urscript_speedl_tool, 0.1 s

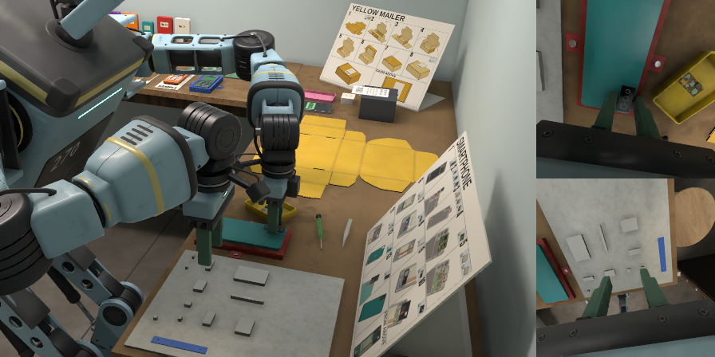R -70 538 747, 0 100 1, -24 1 -97, 44. L 41 642 986, 1 100 -1, 24 1 97, 27. Base. Camera 676, 2 48 88, 100 -4 0

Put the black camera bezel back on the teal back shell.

speedl(in_tool([0.000, 0.000, 0.000, 0.00, 0.00, 0.00]), a=5) # right
rq_move(154) # right
speedl(in_tool([0.000, -0.001, -0.013, 0.00, 0.00, 0.00]), a=5) # left
rq_move(193) # left
set_base([0.000, 0.000, 0.00])
